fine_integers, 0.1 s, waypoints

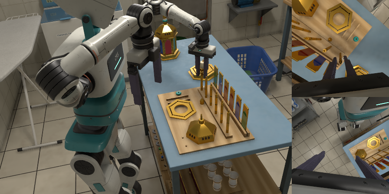R 320 -220 402, 0 0 -100, 32 95 0, 128. L 473 329 123, 0 0 -100, -92 40 1, 30. Base. Camera 534 -1049 982, -21 79 -58, 98 19 -10
32009,-21974,40231,-5155,-30952,-10,12800,47277,32888,12313,17180,-26293,-96,2977,0,0,0

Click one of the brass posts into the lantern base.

31962,-21983,40240,-5154,-30953,-8,12800,47259,32867,12307,17150,-26291,-13,0,-27,0,0
